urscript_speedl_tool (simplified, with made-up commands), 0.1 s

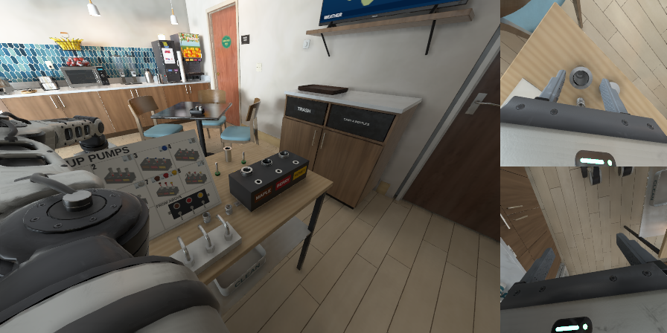R 373 33 -98, 0 100 0, -67 0 74, 110. L -551 374 521, -24 97 9, 35 0 94, 62. Base. Head 48 32. Camera 478, 0 54 84, 100 0 0

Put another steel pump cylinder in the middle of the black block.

right: speedl(in_tool([0.000, 0.000, 0.000, 0.00, 0.00, 0.00]), a=5)
right: rq_move(0)
left: speedl(in_tool([-0.015, -0.016, 0.021, 0.00, 0.00, 0.00]), a=5)
left: rq_move(112)
set_base([0.000, 0.000, 0.00])
set_head([0.00, 0.00])
